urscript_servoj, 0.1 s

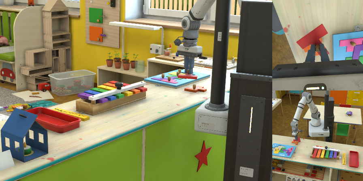R joints -56 25 114 1 43 73, 324 393 98, -1 -1 -100, 30 95 -1, 13. Torso joints 412. Base. Camera -1676 -240 562, 88 40 -26, 42 -91 2
servoj([-0.9755, 0.4277, 1.9812, 0.0101, 0.7446, 1.2737])
rq_move(225)
set_torso([0.412])
set_base([0.000, 0.000, 0.0000])

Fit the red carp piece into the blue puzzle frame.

servoj([-0.9056, 0.5360, 1.7911, 0.0018, 0.8199, 0.8611])
rq_move(254)
